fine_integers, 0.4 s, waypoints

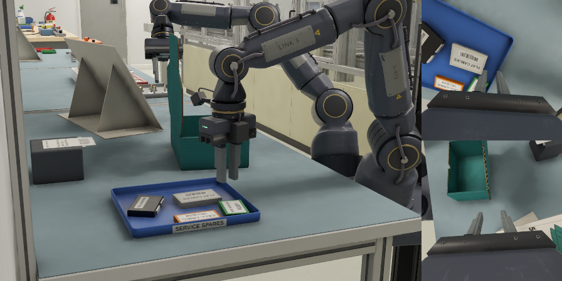R 550 -262 173, -1 56 -83, 100 1 0, 40. L 471 301 54, 0 0 -100, -87 -49 0, 21. Base. Camera 670 1343 397, -15 -96 -25, -99 15 0
55042,-26228,17260,-18716,-18885,-5752,4020,47140,30137,5375,27082,-15898,-17,2051,0,0,0

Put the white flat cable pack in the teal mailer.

55025,-26221,17279,-18715,-18888,-5754,4020,49341,30552,5623,29841,-9740,-56,6051,20,3,-3
